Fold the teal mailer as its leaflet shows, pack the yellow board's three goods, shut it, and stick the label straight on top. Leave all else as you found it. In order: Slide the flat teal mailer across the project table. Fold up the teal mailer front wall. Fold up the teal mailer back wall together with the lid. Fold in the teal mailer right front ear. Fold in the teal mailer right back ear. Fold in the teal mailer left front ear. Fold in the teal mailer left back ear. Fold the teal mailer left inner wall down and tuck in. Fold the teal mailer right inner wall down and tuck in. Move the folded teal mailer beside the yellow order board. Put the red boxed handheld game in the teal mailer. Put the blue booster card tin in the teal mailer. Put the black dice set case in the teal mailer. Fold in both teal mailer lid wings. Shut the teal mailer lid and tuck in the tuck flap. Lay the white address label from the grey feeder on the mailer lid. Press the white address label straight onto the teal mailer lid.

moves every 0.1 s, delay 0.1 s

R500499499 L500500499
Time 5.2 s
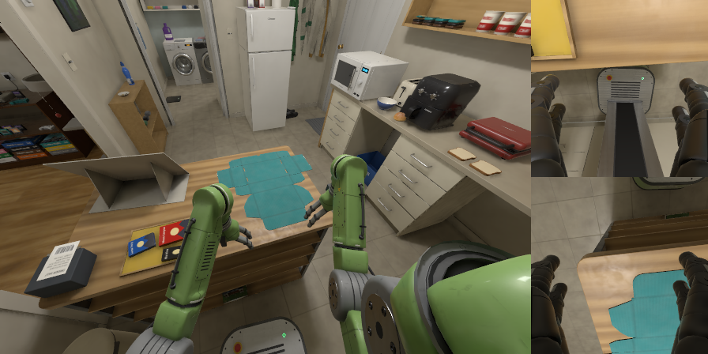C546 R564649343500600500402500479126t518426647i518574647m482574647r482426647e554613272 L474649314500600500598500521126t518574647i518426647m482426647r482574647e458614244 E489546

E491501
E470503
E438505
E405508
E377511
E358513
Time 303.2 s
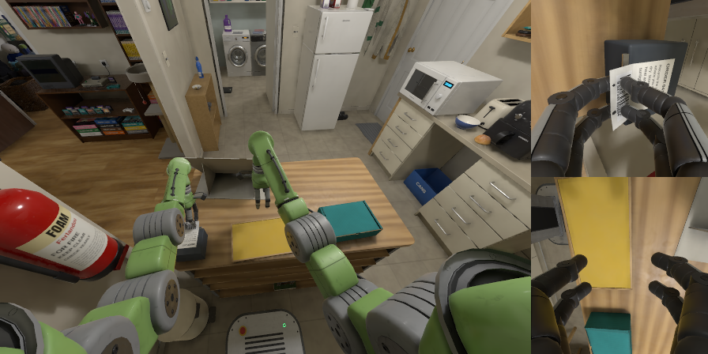C549 R501650357500599487487513598069t518457647i518543647m482543646r482457647e533604296 L422680342506587450509450414003t518509647i518489647m482490647r482509647e439607301 E494548

Lt500499499i500502499m500502499r500499499
Lt500494497i500510496m500510496r500493496
Lt500493498i500511496m500511496r500492496
Lt500493498i500511496m500510496r500489496
L501496498t500493497i500510496m500509496r500487494
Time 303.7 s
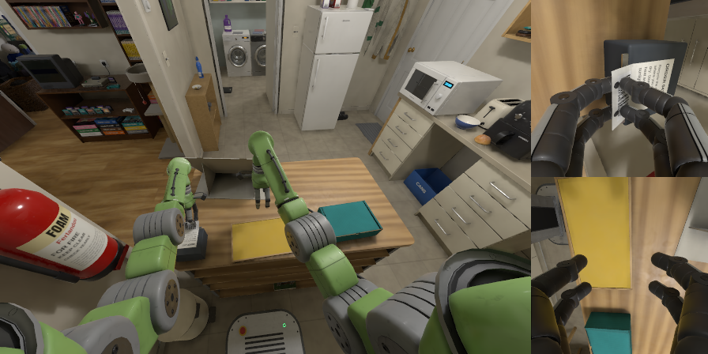C548 R501650357500599487487512598069t518457647i518543647m482543646r482457647e532604296 L422680342505587450509450414000t518507646i518492646m482492646r482508646e439607301 E494548

L501493497t500492497i500510496m500510496r500486494
L501490497t500491496i500511495m500511496r500486494
L501486498t500490495i500512494m500512495r500486493
L501482501502500500500t500490495i500513494m500513494r500486493
L500478503504500501500t500489494i500514493m500514493r500485492
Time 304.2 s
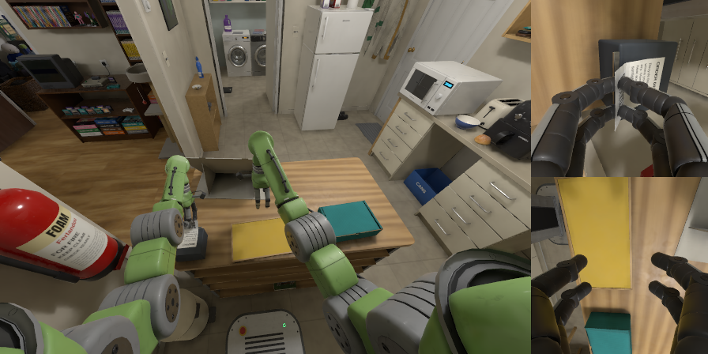C549 R501650357500599487487513598069t518457647i518543647m482543646r482457647e533604296 L422674342505587451509451413000t518505645i518494645m482494645r482505645e439604299 E494548

L500473503507500501500i500515492m500515492r500484491
L501468502510500501500
L501464500512500501500
L501463497513500501500
L501462495515500501500
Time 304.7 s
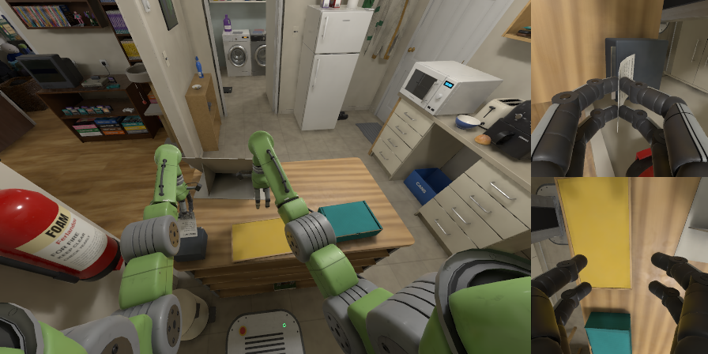C549 R501650357500599487487513598069t518457647i518543647m482543646r482457647e533604296 L422658344503595469510469405000t518505645i518494645m482494645r482505645e442599288 E494548

L501464495514500501500
L501476496509500501500
hold
hold
hold
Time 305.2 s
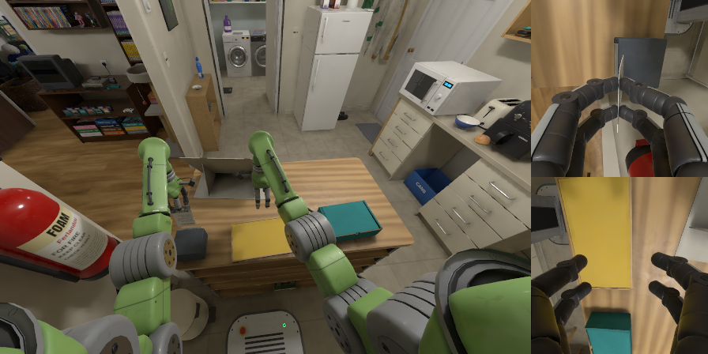C548 R501650357500599487487513598069t518457647i518543647m482543646r482457647e532604297 L422649343502599483510483402000t518505645i518494645m482494645r482505645e443598281 E494548

hold
hold
R506502500500508500500t500506500i500495500m500494500r500505500e503495500 L505497498500507504500
R510507503500516500500t500511500i500489500m500489500r500511500e506492500 L508496499499514507500
R513509505499520501500t500512500i500488500m500488500r500512500 L510496500499517509500t500488494i500515493r500484492e512502499
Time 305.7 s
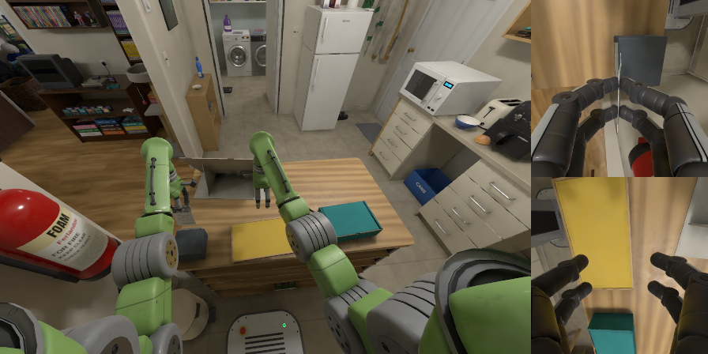C548 R503652358499599487499513599059t518463647i518539647m482538647r482461647e534604296 L424649343495598482502482402000t518505645i518494645m482494645r482505645e446600280 E494548

R513509506499520501500t500512500i500488500m500488500r500512500 L510498500499517509500e513504497
R513509506500519501500t500507500 L511498500499518509500
R512509506500519500500t500505499i500493498m500493499r500507498 L511498500499518509500
R511508506500520500500t500502500i500497500m500498500r500503500 L511497500499517509500
R512508505500520501500t500501500i500498500m500499500r500502500 L512498499499517509500e512508493
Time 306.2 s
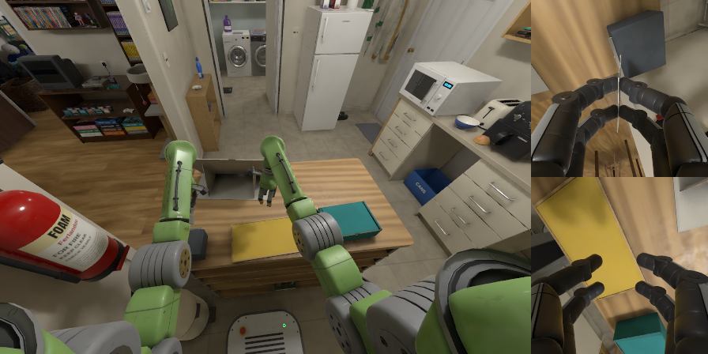C549 R508658362493599487534514593034t518475646i518525646m482526646r482474646e537605297 L428648344474595485474478406000t518505645i518494645m482494645r482505645e452604277 E494548

R512508504500519501500t500506499i500492498m500492498r500508498 L513499499499517509500
R512508505500519500500t500502500i500498500m500498500r500502500 L514498500500517509500
R512509505500520500500t500503499i500496499m500496499r500504499 L514499500499517509500
R512509505500520501500t500499501i500502501m500501501r500498501 L514500500499517509500
R512509505500519501500m500501501 L514500500499517509500
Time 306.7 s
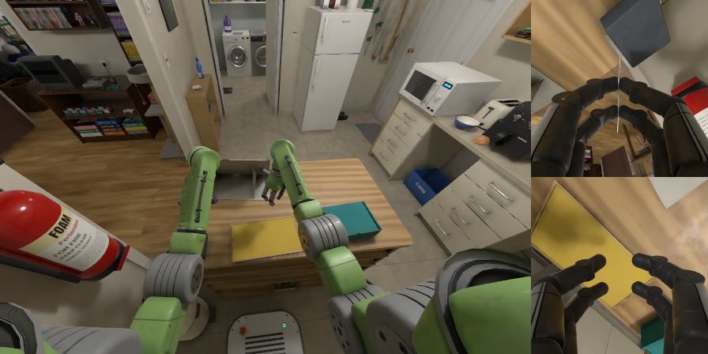C548 R514663365488599490565516575027t518479646i518521646m482522646r482479646e541607297 L434648345456589495450471419000t518505645i518494645m482494645r482505645e458611273 E494548

R511508505500519500500 L515500500500517509500
R511508505500520500500t500499500 L515500500499517509500
R511509505500520501500 L516501499499517509500
R512509505500519501500 L516501500499517509500
R511508505500519500500 L516501500499517509500
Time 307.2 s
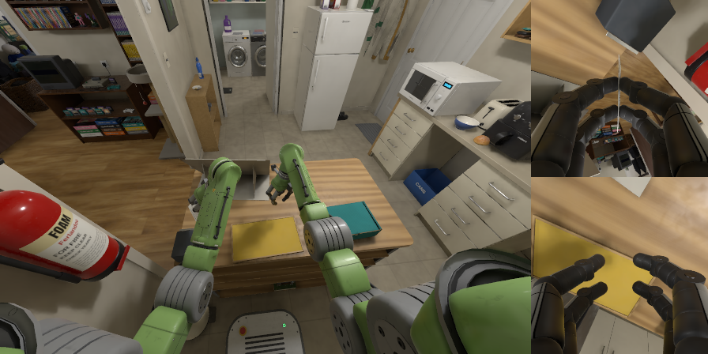C548 R520668369484598494586517547030t518477647i518523646m482523647r482477646e545608296 L442648346442581510433460438000t518505645i518494645m482494645r482505645e462618267 E494548

R511508505500520500500 L516501500499517509500
R510508505500518500500e505506501 L516502500500517509500e503506493
R506505503500511500500 L516503500500517509500
R502501500500504500500 L517503499499518508500
L517503499499518508500
